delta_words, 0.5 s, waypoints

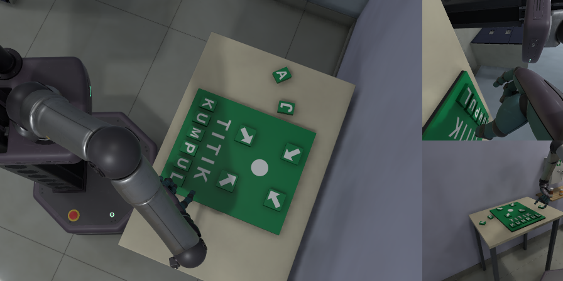R -100 1296 179, 29 70 66, -91 -1 41, 56, tips 15 -1 125, 15 95 126, 7 44 73, -10 40 65, -21 39 58. Base. Camera 1395, 0 97 23, 100 0 0

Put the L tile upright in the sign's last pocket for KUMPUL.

R right 10 up 41 near 35 tipaway 0 close 1t499500500i500500500m499500501r500500501l500500502 B500500500
